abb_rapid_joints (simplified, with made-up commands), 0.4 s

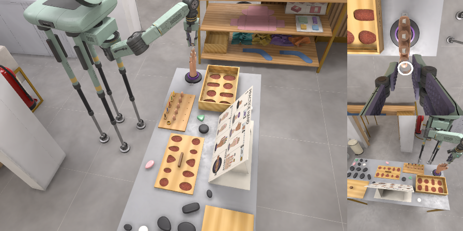R joints 26 118 -77 82 -63 106 140, 708 182 255, 0 0 -100, -98 -22 0, 22. Torso joints 612. Base. Camera 1274 -1027 1125, -36 55 -75, 89 44 -10
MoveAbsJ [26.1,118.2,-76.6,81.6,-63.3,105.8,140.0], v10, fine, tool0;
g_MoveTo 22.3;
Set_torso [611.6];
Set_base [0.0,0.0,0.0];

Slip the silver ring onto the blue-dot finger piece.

MoveAbsJ [26.6,117.3,-77.0,83.4,-63.6,104.4,140.7], v40, fine, tool0;
g_MoveTo 16.7;
Set_base [0.0,-0.1,0.0];
